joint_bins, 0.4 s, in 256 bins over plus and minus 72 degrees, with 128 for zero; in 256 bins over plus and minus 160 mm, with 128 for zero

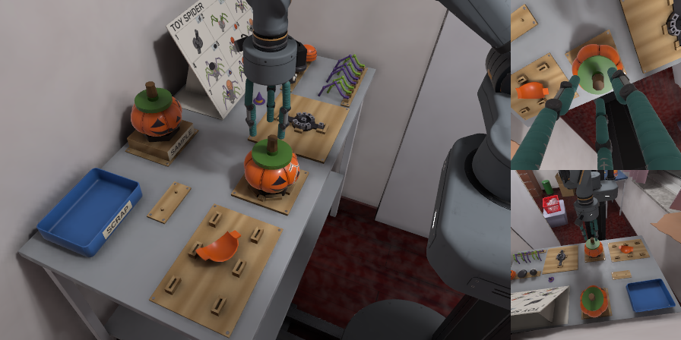R joints 79 -93 43 77 -20 71 159, 516 -50 188, 0 -1 -100, 27 -96 0, 55. Torso joints 804. Base. Camera 257 576 757, 29 -63 -72, -91 -42 0

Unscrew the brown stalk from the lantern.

135 121 133 133 133 115 139 79 128 128 128 128
